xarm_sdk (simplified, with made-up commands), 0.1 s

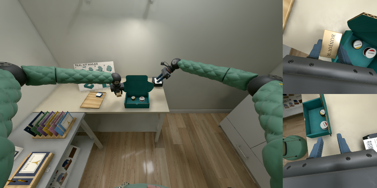R 906 -154 1025, 0 64 -77, 100 0 0, 40. L 828 212 927, 26 7 -96, 25 -97 -1, 43. Base. Head 0 42. Camera 150 0 1544, 74 0 -68, 0 -100 0
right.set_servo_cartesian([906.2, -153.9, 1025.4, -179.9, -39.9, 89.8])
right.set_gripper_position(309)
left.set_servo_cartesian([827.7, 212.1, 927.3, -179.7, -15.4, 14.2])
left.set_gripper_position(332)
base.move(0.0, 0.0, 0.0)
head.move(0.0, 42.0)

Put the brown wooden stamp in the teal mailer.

right.set_servo_cartesian([906.4, -154.3, 1024.3, -179.8, -40.0, 89.8])
left.set_servo_cartesian([813.3, 149.4, 926.4, -179.9, -15.3, 3.6])
left.set_gripper_position(256)
base.move(-0.1, 0.0, 0.0)
head.move(0.1, 42.1)
